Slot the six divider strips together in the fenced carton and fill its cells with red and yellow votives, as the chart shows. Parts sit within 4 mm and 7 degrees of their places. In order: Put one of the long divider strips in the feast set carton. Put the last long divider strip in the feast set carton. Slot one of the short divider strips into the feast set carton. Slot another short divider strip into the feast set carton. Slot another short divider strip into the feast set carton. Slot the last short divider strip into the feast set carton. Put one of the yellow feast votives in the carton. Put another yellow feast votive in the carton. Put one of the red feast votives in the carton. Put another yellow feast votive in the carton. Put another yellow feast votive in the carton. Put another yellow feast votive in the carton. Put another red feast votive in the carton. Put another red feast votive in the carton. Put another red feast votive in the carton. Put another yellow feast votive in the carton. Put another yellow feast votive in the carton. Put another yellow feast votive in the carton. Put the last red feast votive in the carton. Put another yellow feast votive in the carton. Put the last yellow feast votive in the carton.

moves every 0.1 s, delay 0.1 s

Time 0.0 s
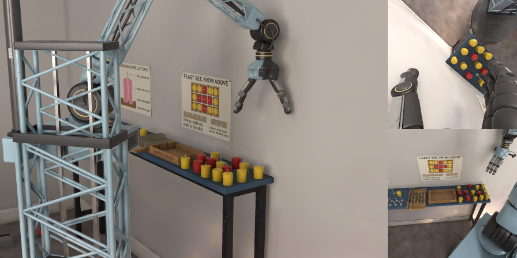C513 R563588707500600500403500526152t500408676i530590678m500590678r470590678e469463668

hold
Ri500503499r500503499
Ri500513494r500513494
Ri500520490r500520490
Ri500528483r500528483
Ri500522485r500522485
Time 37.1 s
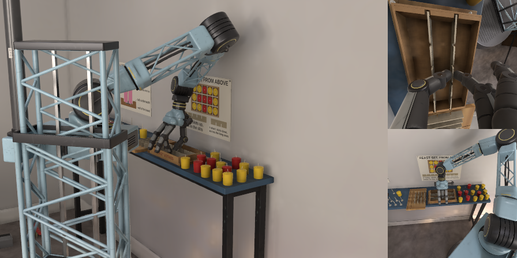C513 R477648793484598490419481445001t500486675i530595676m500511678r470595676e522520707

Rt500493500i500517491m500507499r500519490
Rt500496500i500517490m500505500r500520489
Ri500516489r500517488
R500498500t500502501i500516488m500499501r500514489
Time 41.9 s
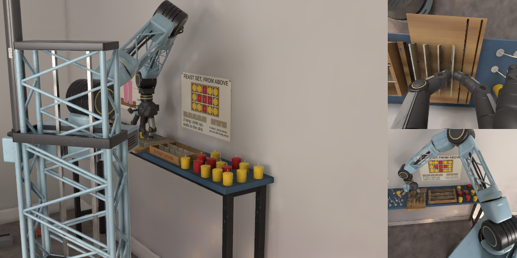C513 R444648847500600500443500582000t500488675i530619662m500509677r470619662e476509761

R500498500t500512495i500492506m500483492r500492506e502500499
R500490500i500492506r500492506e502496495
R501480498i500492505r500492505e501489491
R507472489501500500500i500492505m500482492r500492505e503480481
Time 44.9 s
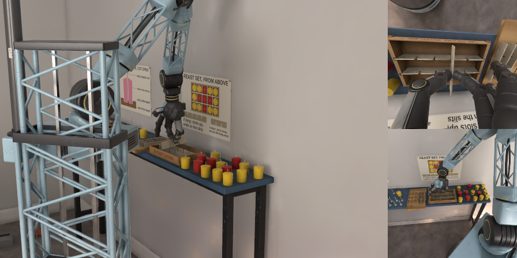C513 R478639800503598517443487581000t500488675i530595676m500509678r470597676e485480716

R498503500499500502500
R499503500498500503500
R500504500498500503500e516512497
R501506500497500504500e518514497
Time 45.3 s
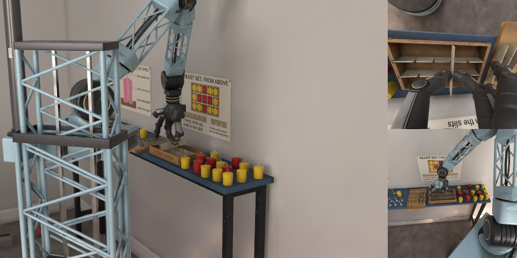C513 R477640800499599515443487581000t500488675i530595676m500509678r470597676e490484715

R502506500497500504500e517514498
R501506501499500503500
R501505501500500502500
R501506500500500502500
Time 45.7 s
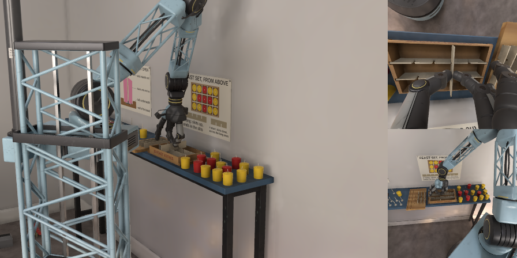C513 R478643800494599513444486582000t500488675i530595676m500509678r470597676e495488715

R501506500500500502500
R501506500501500502500
R500505500
R500506500501500501500t500508497m500487495
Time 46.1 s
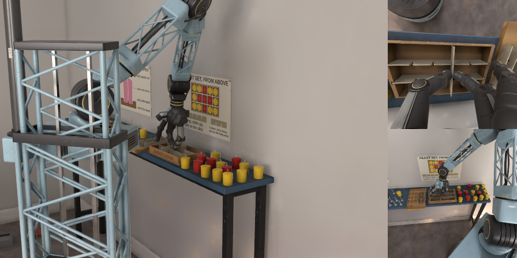C513 R478645800492599513444484582000t500488675i530595676m500509678r470597676e497491715

R500506500502500502500t500502499m500496498
R500505499502500502500t500499500m500501500
R500504499502500501500
R500503500t500499500
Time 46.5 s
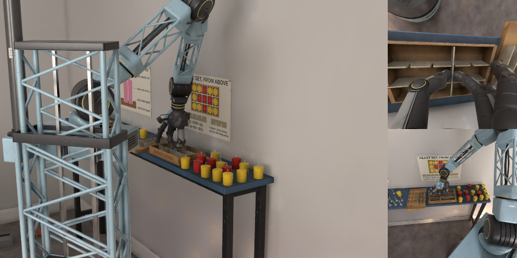C513 R478648800490598516445481581001t500487676i530595676m500511678r470597676e500493714

Rm500500499
Rt500497500m500503500
Rt500494500i500511494m500506500r500510494
Rt500494500i500519489m500506500r500516490
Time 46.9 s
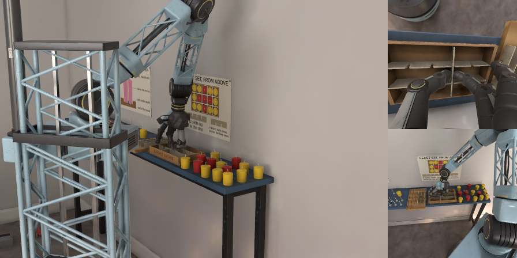C513 R478648800490598516445481581004t500485676i530595676m500512678r470597676e500493714

Rt500496500i500520488m500504500r500520487
R500498500t500501500i500518488m500499500r500516489
R500490500t500502500i500511492r500512491
R500479500i500508494m500498500r500507494
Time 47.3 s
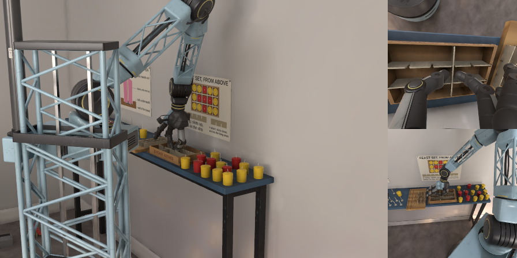C513 R478647800490598516445481581011t500482676i530619662m500516678r470619662e500493714

R499465500r500504496
R496458505e492484479
R487462518498500499500i500501499e489489498
R478472531496500498500r500501499
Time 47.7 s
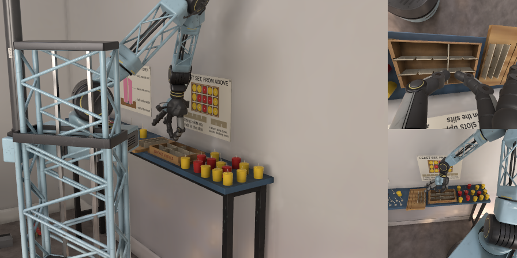C513 R477632801490598516445481581009t500483676i530624657m500515678r470624657e497486707

R471484541495500498500
R469492542495500497500
R469497543495500497500
R468499544496500497500
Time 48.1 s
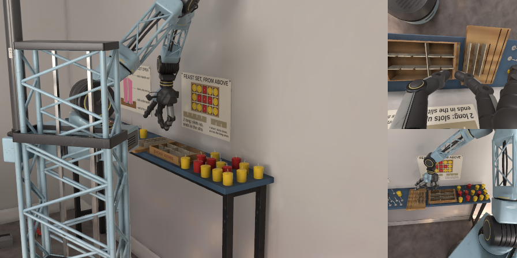C513 R465626818494599509444489582009t500483676i530625657m500515678r470624657e490486720

R469505544496500496500e483518549
R470511542496500496500
R474523535496500497500
R480530526498500498500
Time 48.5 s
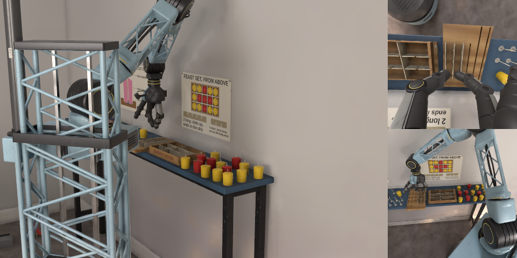C513 R452630836498600501444498583009t500483676i530625657m500515678r470624657e482494741

R490529514
R497521505
R500510501
hold
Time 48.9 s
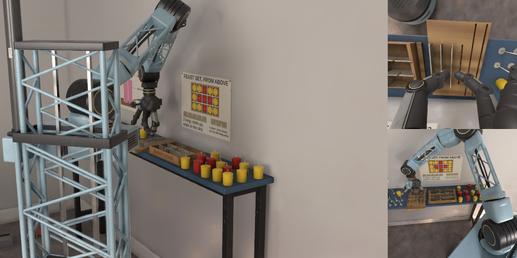C513 R448641842500600500444500583009t500483676i530625657m500515678r470624657e478503754

hold
hold
hold
R500505499
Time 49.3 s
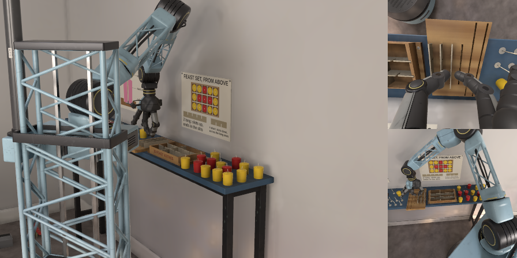C513 R448641842500600500444499583009t500483676i530625657m500515678r470624657e479502754

R500510499499499499500
R500513499
R500513500500500500500t500501500m500499500e503508504
R500510500t500504500m500496500e504507503
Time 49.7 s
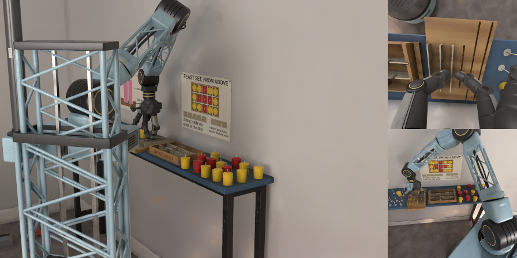C513 R448646841500600500444501583009t500483676i530625657m500515678r470624657e479505756

R500507500
R500504500t500504500m500496500
Rt500504500m500496500
Rt500504500m500495500
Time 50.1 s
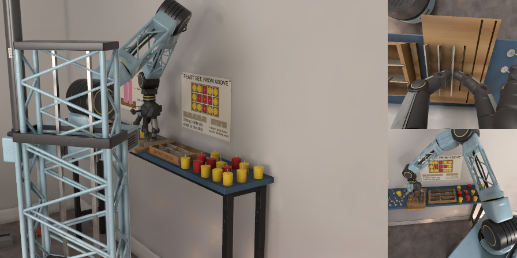C513 R448648841500600500444500583001t500487676i530625657m500511678r470624657e479506757

Rt500503498i500498501m500494497r500499502
Rt500507496i500494505m500487493r500496504
Rt500511494i500493506m500482490r500493506
R500499500i500492506m500483492r500493506
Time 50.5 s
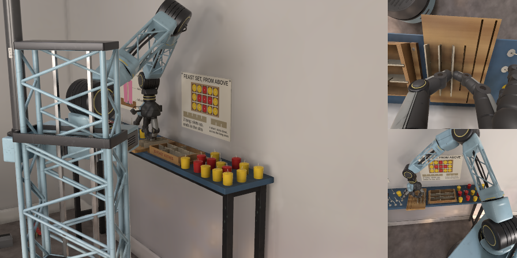C513 R449648841500600500444500583000t500488675i530621660m500509677r470622659e479506757

R500492500i500492506r500492506
R501483498i500492506r500492506
R505474492501500500500i500492505r500492506
R511471484502500500500i500492505r500492505
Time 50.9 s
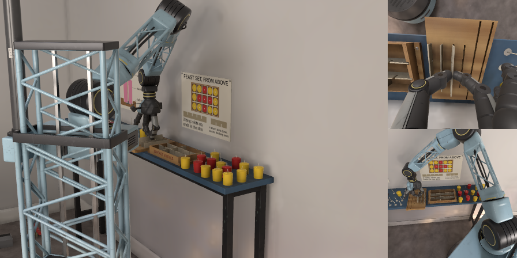C513 R449641840500600500444500583000t500488675i530610668m500509677r470612667e479502753

R519480472502500500500i500492505r500492505e509476467
R527492462503500500500i500492505r500492504e513478463
R530499458504500500500i500492504r500492504e512479462
R529499458504500499500e510480462
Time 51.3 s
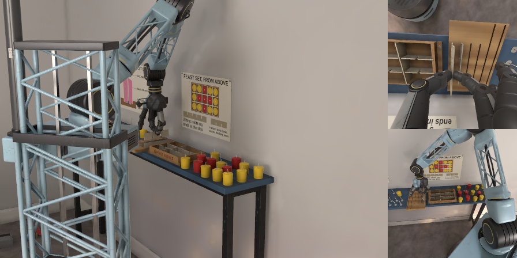C513 R458636828501600505444496583000t500488675i530602673m500509677r470603672e482494742

R529500458503499499500i500496502r500493503
R529500458503500500500i500496502
R530500458503500500500
R529500459503500499500
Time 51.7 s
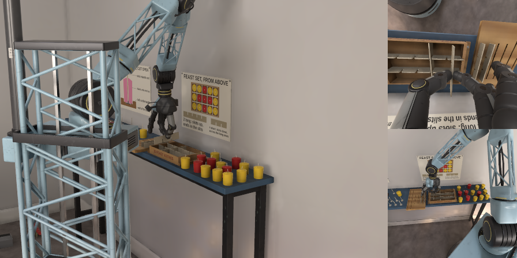C513 R471636810502599511443492582000t500488675i530596676m500509677r470596675e485485725

R528500460503500499500
R525500463503500500500e504490466
R519500472502500500500e504494474
R512500482e502496484
